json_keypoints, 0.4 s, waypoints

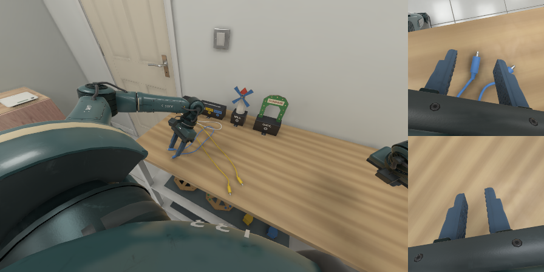R 634 -239 116, 52 -32 -80, -53 -85 -1, 24. L 319 409 53, -54 12 -83, 21 98 0, 48. Base. Head 40 42. Camera 93 54 496, 57 48 -67, 64 -77 0
{"right": {"points": [572.1, -201.5, 211.5, 645.6, -220.9, 116.1, 622.5, -258.0, 115.8]}, "left": {"points": [384.0, 394.9, 152.2, 325.9, 442.3, 52.6, 311.5, 376.0, 52.6]}, "base": [0.0, 0.0, 0.000], "head": [0.699, 0.736]}

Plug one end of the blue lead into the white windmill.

{"right": {"points": [572.0, -201.6, 211.6, 645.5, -220.8, 116.2, 622.4, -257.9, 115.9]}, "left": {"points": [383.3, 396.1, 145.9, 325.1, 443.5, 46.3, 310.7, 377.3, 46.3]}, "base": [-0.1, 0.3, 0.000]}
